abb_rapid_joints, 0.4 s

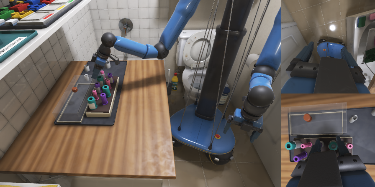R joints 43 24 95 -7 -90 12, 490 -635 143, 28 -42 -86, -84 -54 0, 54. L joints -9 15 98 0 -113 9, 510 150 55, 0 0 -100, 0 -100 0, 94. Torso joints 668. Camera 1078 -10 683, -66 -37 -66, -46 89 -4
T_ROB_R: MoveAbsJ [43.1,24.0,95.0,-6.8,-89.6,12.2], vmax, fine, tool0;
T_ROB_R: g_MoveTo 53.9;
T_ROB_L: MoveAbsJ [-8.7,14.7,97.9,0.0,-112.6,8.7], vmax, fine, tool0;
T_ROB_L: g_MoveTo 94.0;
Set_torso [667.7];

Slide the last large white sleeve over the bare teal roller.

T_ROB_R: MoveAbsJ [46.1,22.6,95.8,-13.8,-91.2,24.2], vmax, fine, tool0;
